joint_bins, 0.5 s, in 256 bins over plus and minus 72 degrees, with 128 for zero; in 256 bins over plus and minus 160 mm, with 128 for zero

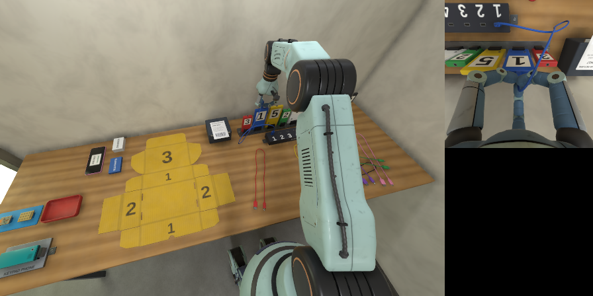R joints 14 47 56 2 69 -74, 620 -153 957, 1 0 -100, 51 86 0, 2, tips 0 -11 132, 4 2 129, -11 6 132. Torso joints 270. Base. Camera 41 193 1509, 56 -14 -81, -24 -97 0

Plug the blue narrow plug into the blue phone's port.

128 126 129 128 129 128 38 128 119 130 139 134 131 120 133 131 128 128 128 128
